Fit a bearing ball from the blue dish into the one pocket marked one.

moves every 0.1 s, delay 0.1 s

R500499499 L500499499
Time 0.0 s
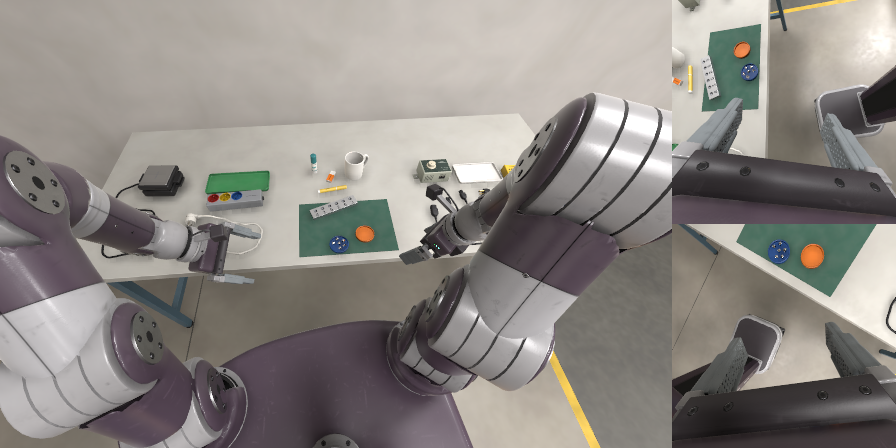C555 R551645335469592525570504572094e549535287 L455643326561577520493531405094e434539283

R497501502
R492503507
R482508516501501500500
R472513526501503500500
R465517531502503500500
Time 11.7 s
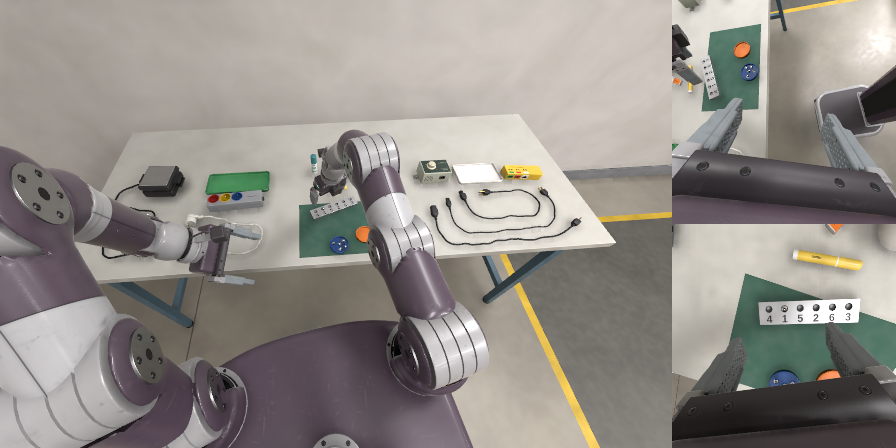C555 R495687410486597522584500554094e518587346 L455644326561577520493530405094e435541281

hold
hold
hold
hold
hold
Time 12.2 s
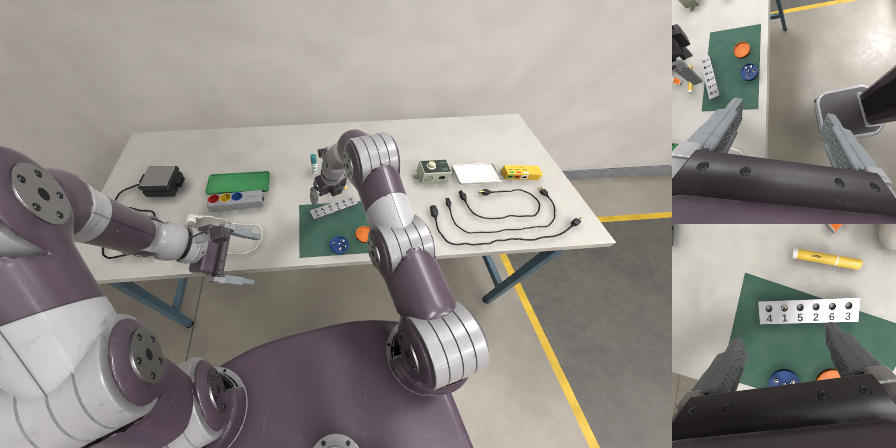C555 R495687410486597522584500554094e518587346 L455644326561577520493530405094e435541281

hold
hold
hold
hold
hold
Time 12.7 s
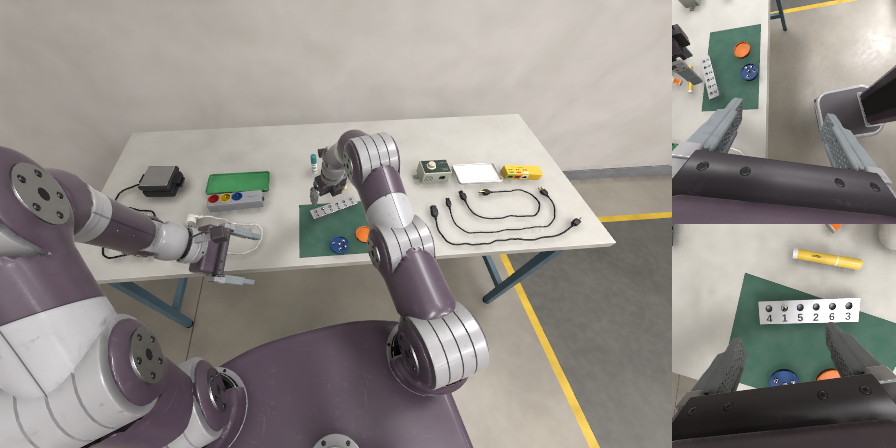C555 R495687410486597522584500554094e518587346 L455644326561577520493530405094e435541281

done
